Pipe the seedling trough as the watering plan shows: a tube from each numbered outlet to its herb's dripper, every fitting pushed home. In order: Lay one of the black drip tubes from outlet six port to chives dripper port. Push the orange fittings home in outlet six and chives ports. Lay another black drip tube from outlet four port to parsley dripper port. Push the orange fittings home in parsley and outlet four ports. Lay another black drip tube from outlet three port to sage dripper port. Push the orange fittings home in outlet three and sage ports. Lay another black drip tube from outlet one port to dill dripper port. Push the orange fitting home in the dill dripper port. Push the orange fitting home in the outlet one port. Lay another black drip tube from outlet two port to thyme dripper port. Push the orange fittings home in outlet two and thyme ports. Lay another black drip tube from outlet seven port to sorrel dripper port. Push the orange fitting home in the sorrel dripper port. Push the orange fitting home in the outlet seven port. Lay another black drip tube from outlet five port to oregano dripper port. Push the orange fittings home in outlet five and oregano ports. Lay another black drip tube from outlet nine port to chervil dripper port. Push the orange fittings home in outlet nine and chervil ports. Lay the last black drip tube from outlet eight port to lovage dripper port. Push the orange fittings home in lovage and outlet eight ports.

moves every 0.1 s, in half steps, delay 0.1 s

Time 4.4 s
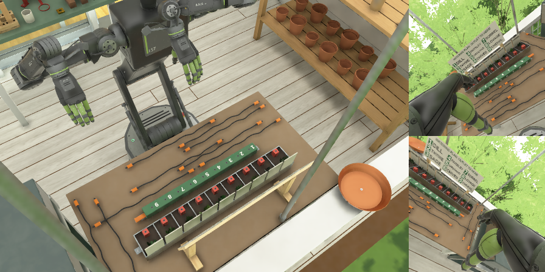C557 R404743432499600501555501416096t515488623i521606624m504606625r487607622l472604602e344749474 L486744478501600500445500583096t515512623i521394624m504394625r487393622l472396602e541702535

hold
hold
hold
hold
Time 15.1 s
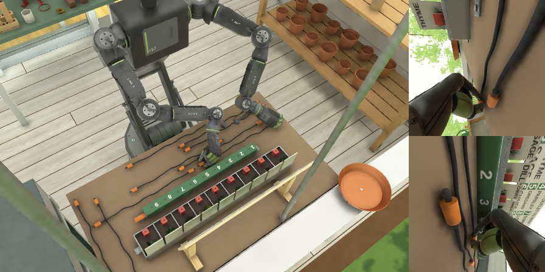C557 R509848437439561450562498422004t515532624i516559626m506544574r490540566l478539560e449798473 L597846493565562544443502582004t515468625i516441626m506456574r490460566l479461560e570766549

Rt501513496i502486494m500500497r500500497l501500498 Lt502483494i503517493l501500497
Rt502520493i503482492 Lm500500497r500500497
Rt501513496i502489496m500500497r500500497l501500497 Lt502482494m500500497r500500497l501499498
Rt501508498i501494498m500500497r500500497 Li503517493m500500497l501499498
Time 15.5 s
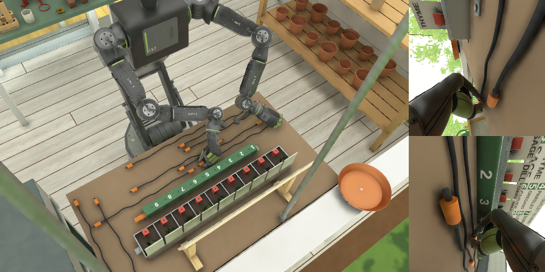C557 R509848437439561450562498422002t515533624i516556625m506544572r490540564l479539558e449798473 L597846493565562544443502582002t515466624i516443625m506456571r490460563l479461557e570766549

Rm500500497r500500497l501500498 Lm500500497r500500497l500500498
Rm500500497r500500497l500500498 Lm500500497r500500497l500500498
Rm500500497r500500497l500500498 Lm500500497l500500498
Rt501509497i501493497m500500497l500500498 Lm500500497r500499497l500499498
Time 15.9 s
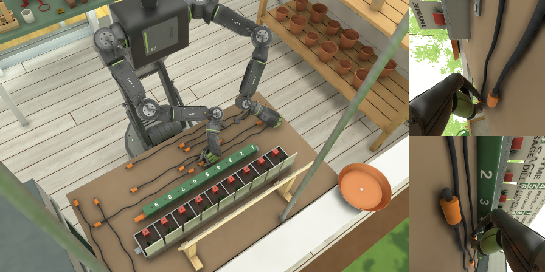C557 R509848438439561450562498422003t515533624i516557625m506544567r490540560l479540554e449798473 L597846493565562544443502582002t515466624i516443625m506456566r490460559l479460553e570766549

Rt501511497i501491497m500500497r500501497l500501498
Rt501509497i501493497m500500497l500501498 Lm500500497l500499498
R498496500502502498500t501510497i501492497m500500497 L498496500498500502500t503479492i504520491m500499498r500499499
R500486502510502488500t501511497i501491497m500501498r500501499l500501499 L496484499492500512500t503476491i504523490m500499498l500499499
R505472503518500476500i502490497l500501499 L491472498484500523500t503475490r499499499e521466535
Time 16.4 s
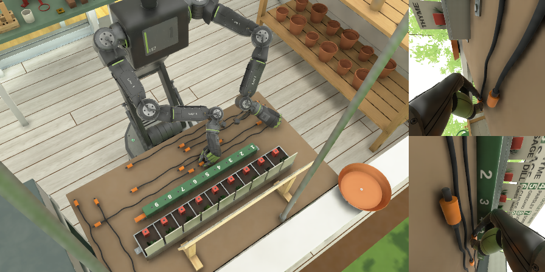C557 R509848438439563452562499421003t515533624i516557625m506544564r490541557l478541552e448798472 L597846493564564543443502582002t515466624i516443625m507455563r490459557l478459551e571765551

R507470507521500472500r500501499 L487468496479498528500i505524489r499499499
R510476508523500469500r499501499 L484474493477498531500r499499499
R512480508523500469500 L484478493477500531500
R509480506523500471500 L486482492479500530500
